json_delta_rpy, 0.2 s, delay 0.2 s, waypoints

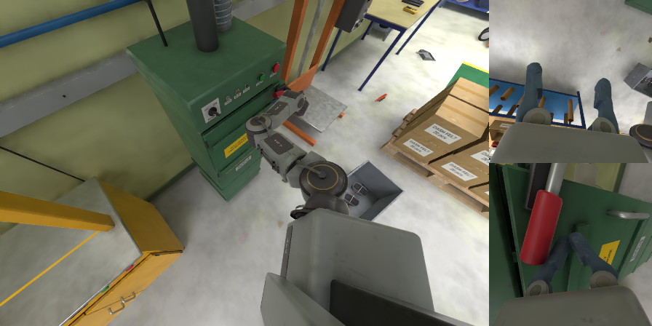R 197 -720 1141, 58 -61 -54, -69 -1 -72, 0. L 324 385 1416, 15 -7 -99, -50 -87 -1, 72. Base. Head -75 63. Camera 176 -60 1733, 12 -44 -89, -96 -27 0

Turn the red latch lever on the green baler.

{"right": {"position": {"x": -6.6, "y": -29.9, "z": 66.2}, "rotation": {"roll": 0.5, "pitch": -0.8, "yaw": 1.5}}, "left": {"position": {"x": 1.2, "y": -0.9, "z": -0.4}, "rotation": {"roll": -0.1, "pitch": -0.1, "yaw": 0.0}}, "base": {"forward": 0.0, "left": -0.1, "turn_left": 0.1}}
